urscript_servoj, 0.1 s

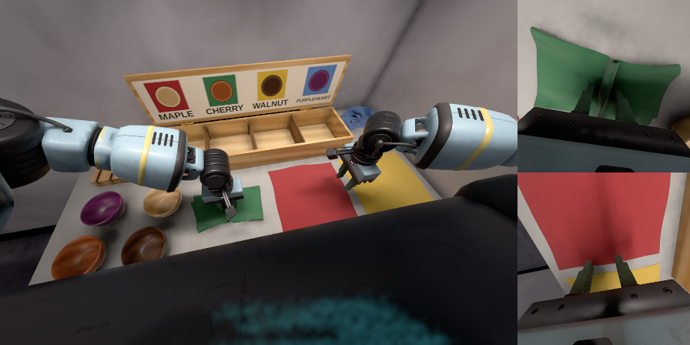R joints 103 71 -102 122 -101 76 -38, 380 -345 75, -1 -1 -100, 100 0 -1, 40. L joints 112 13 -122 103 86 -59 90, 398 38 16, -1 0 -100, 0 100 0, 34. Torso joints 465. Base. Head -12 55. Camera 146 -14 552, 56 -11 -82, -20 -98 0
servoj([1.8011, 1.2476, -1.7878, 2.1240, -1.7663, 1.3334, -0.6638]) # right
rq_move(163) # right
servoj([1.9555, 0.2211, -2.1323, 1.7995, 1.4999, -1.0226, 1.5785]) # left
rq_move(177) # left
set_torso([0.465])
set_base([0.000, 0.000, 0.0000])
set_head([-0.2008, 0.9672])

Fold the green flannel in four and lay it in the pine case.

servoj([1.9557, 0.2214, -2.1327, 1.8016, 1.4989, -1.0226, 1.5802]) # left
rq_move(200) # left
